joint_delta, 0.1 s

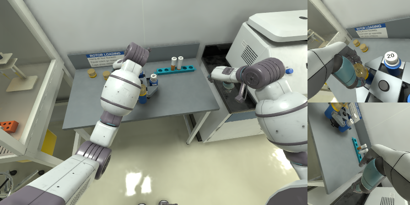R joints 17 41 1 126 37 -76 -25, 591 -361 967, 28 -32 -90, 77 64 0, 42, tips 21 16 153, 21 100 155, 8 55 93. L joints 42 3 -24 97 -25 -110 67, 720 121 908, 1 0 -100, -56 -83 -1, 46, tips 22 -24 154, 34 -89 154, 9 -91 154. Torso joints 534. Base. Camera 143 -4 1500, 56 -4 -83, -6 -100 0

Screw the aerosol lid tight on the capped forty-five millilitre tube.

R500500500500500500500501t500500500i500500500m500500500 L498502499503503503495483t501489499i499503500m500503500 B500500500
